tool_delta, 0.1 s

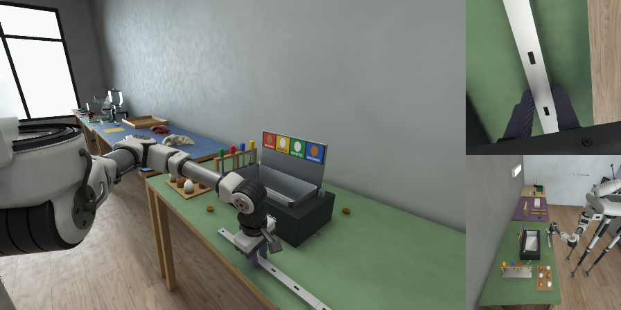R 70 477 473, 15 98 14, -73 20 -65, 25. Base. Camera 1275, 0 33 94, 100 1 0

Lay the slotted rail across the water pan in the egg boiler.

R500498490500500500475 B500500500
